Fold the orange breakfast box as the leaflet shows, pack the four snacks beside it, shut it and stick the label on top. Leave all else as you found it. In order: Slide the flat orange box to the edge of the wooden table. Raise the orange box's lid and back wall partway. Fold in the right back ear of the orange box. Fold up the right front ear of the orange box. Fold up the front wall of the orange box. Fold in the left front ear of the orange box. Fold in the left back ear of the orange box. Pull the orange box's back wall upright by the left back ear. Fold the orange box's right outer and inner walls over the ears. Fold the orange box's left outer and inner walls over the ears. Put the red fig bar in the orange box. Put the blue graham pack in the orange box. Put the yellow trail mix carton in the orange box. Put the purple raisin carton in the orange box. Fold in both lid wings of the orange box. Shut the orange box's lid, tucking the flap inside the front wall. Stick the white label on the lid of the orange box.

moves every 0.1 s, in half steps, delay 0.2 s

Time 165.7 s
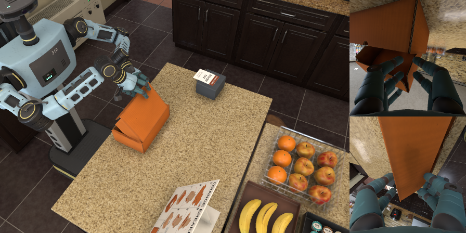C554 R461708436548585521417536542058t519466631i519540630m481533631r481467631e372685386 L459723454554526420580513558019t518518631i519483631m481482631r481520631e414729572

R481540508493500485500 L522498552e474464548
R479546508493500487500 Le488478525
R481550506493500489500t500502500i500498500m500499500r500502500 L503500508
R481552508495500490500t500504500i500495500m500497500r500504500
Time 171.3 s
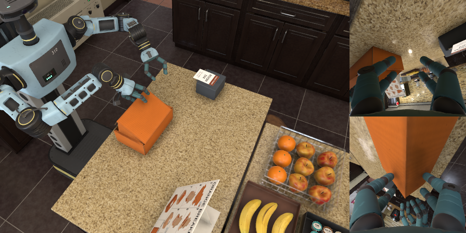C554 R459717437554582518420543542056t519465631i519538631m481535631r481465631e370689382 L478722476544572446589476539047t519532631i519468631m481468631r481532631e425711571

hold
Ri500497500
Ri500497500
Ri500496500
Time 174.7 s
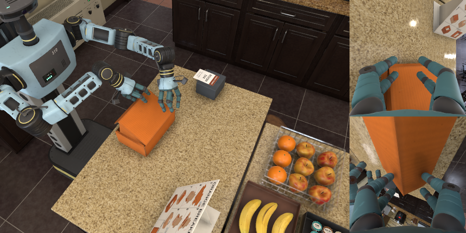C554 R459716436554583514423542547054t519465631i519535631m481535631r481465631e371688383 L493720421511581443454453425041t519529631i519472631m481472631r481528631e436695506

R506496495
R511496491500500498500
R517498487498500496500i500497500 Lm500495502
R519502486i500496500 Lm500494502
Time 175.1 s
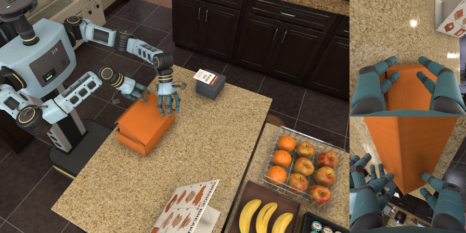C554 R460716437554583514423542547055t519465631i519536631m481535631r481465631e371688383 L492723420512581443453454425041t519529631i519472631m481475630r481528631e436696506

R519506486496500496500i500495500 Lm500492502
R515506487498500496500i500493500 Lm500491502
R511506491498500496500 Lm500490503
Ri500492500 Lm500490503
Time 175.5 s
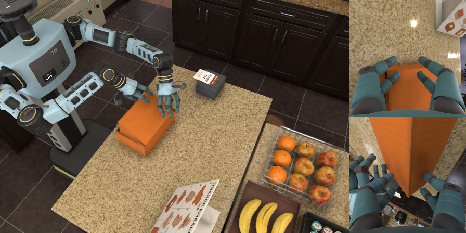C554 R463716435555582514423544547057t519465631i519539631m481535631r481465631e371688384 L492723420512581443453454425041t519529631i519472631m481476630r481528631e435696506

R502502496i500491500 L496510498m500489503
Ri500490500 Lm500489503
Lm500488503
Ri500490499 Lm500487503
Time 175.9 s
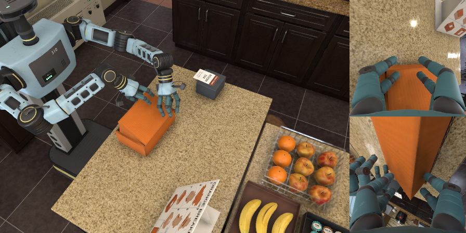C554 R464716434556582513424545547057t519465631i519538631m481535631r481465631e371688384 L492723420512581443453454425041t519529631i519472631m481475630r481528631e435696506

Ri500490499 Lm500486502
Ri500490499 Lm500486502
R504504496i500490499 Lm500485502
R506510495500500500500
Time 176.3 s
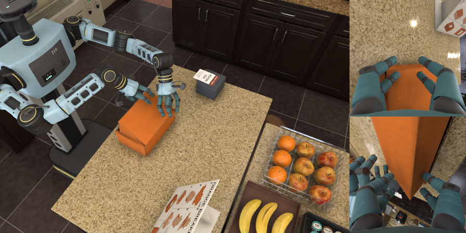C554 R464716434556582513424545547055t519465631i519536631m481535631r481465631e371688384 L492723420512581443453454425041t519529631i519472631m481475631r481528631e435696506

R506518495 Lm500484502
R504526496 Lm500484502
R502532498 Lm500483502
R498534500504500504500i500493500
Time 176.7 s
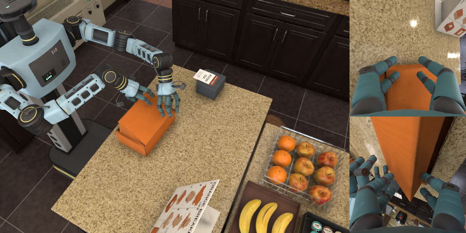C554 R464718434556582513424545547052t519465631i519534631m481535631r481465631e372689385 L492723420512581443453454425041t519529631i519472631m481474631r481528631e435696506

R498530500505500508500i500494500 Lm500483502
R500522500507500511500 Lm500483502
R500514498505500508500i500496500 Lm500482502
R502506498503500506500
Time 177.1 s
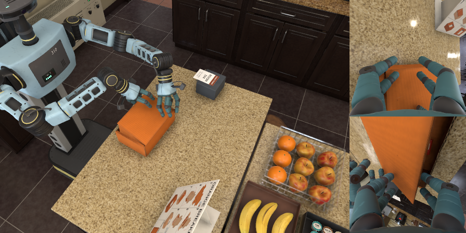C554 R464722434554583514423542547051t519465631i519532631m481535631r481465631e372691385 L492723420512581443453454425041t519529631i519472631m481473631r481528631e435696506

Ri500497500
R502502498 Lm500482502
hold
Ri500496500 Lm500482501
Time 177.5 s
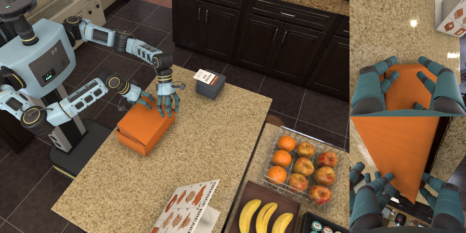C554 R464724434550585516421537548052t519465631i519534631m481535631r481465631e372692386 L492723420512581443453454425041t519529631i519472631m481473631r481528631e435696506

Ri500497500 Lm500481501
R498500500t500494500i500502500m500505500r500495500 Lt500503500i500497500m500477500r500504500
R492496505t500493500i500503500 L502510502
R487496509502502502500t500494500i500503500r500496500 L503502508498498502500i500497500m500476500
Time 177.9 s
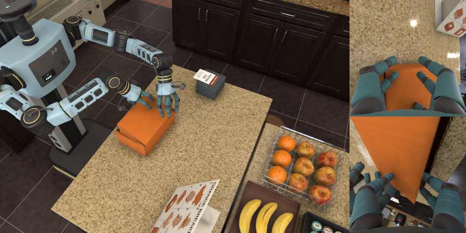C554 R464724434550585516421537548053t519465631i519535631m481535631r481465631e372692385 L492723419511581443453454425041t519529631i519471631m481472631r481528631e435696506

R485502509509500513500t500499500i500501500 L508486519496496502500m500476500
R487512509514500521500 L517468540494486501500m500476500
R489516509518500528500i500501500 L530456571488472501500
R491520509517500530500 L543452600480454502500m500488499
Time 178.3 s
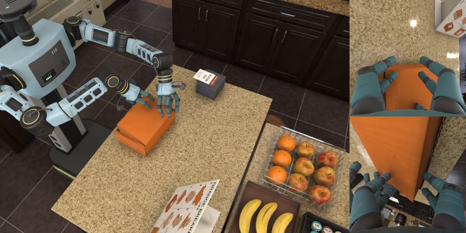C554 R462724434549585517421535550063t519459631i519539631m481539631r481461631e372691385 L492723420511581443454453425046t519531631i519469631m481468631r481531631e436696507

R493520507518500528500t500502500 L555460625472436504500m500511500
R495520506516500523500t500503500 L562472638466424503500m500518500e508548639
R496518504511500517500t500504500 L562482646461420505500m500518500
R498514502t500505500 L553492649459424504500
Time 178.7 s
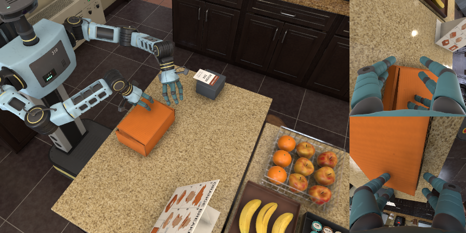C554 R461726436535590526416517552065t519457631i519539631m481539631r481461631e374693388 L499715434524576439472446421047t519532631i519469631m481450631r481532631e440699523

L541504654455430504500
R496506500 L526514657454436502500
Rt500504501 L516524660450440502500
L510526657450444502500m500501500
